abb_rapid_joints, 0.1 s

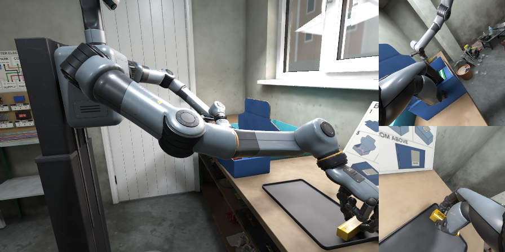R joints 45 34 -41 52 17 -76 90, 706 -407 834, 0 -1 -100, 41 -91 1, 17, tips 17 29 123, 25 63 124, 6 62 124, -14 42 56. L joints 63 65 -99 82 -11 45 65, 532 144 858, 0 -31 -95, -5 95 -30, 4, tips 16 -37 123, 25 -59 124, 6 -57 124, -14 -43 57. Torso joints 678. Base. Camera 273 -785 1192, 10 97 -23, 99 -12 -6
T_ROB_R: MoveAbsJ [45.2,34.3,-40.9,51.8,17.0,-76.2,90.0], vmax, fine, tool0;
T_ROB_R: g_MoveTo 16.8;
T_ROB_R: Set_thumb [16.6,29.3,123.0];
T_ROB_R: Set_index [25.0,63.0,124.2];
T_ROB_R: Set_middle [5.6,62.2,124.2];
T_ROB_R: Set_ring [-13.5,42.4,56.5];
T_ROB_L: MoveAbsJ [62.7,65.0,-99.4,82.0,-11.0,45.2,65.4], vmax, fine, tool0;
T_ROB_L: g_MoveTo 4.3;
T_ROB_L: Set_thumb [16.2,-37.2,123.2];
T_ROB_L: Set_index [24.6,-58.5,123.7];
T_ROB_L: Set_middle [5.6,-57.3,124.0];
T_ROB_L: Set_ring [-13.5,-42.7,56.7];
Set_torso [677.6];
Set_base [0.0,0.0,0.0];

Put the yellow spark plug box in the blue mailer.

T_ROB_R: MoveAbsJ [43.4,38.6,-39.4,62.6,18.4,-81.4,87.7], vmax, fine, tool0;
T_ROB_R: g_MoveTo 1.9;
T_ROB_R: Set_thumb [18.0,46.4,118.2];
T_ROB_R: Set_index [24.0,54.6,121.5];
T_ROB_R: Set_middle [5.6,53.6,120.5];
T_ROB_R: Set_ring [-13.4,42.4,56.4];
T_ROB_L: MoveAbsJ [62.4,65.0,-99.2,82.1,-10.9,45.2,65.0], vmax, fine, tool0;
T_ROB_L: g_MoveTo 0.0;
T_ROB_L: Set_thumb [18.7,-63.5,112.0];
T_ROB_L: Set_index [23.6,-44.8,117.9];
T_ROB_L: Set_middle [5.6,-40.7,114.4];
T_ROB_L: Set_ring [-13.5,-42.8,56.7];
Set_torso [679.2];
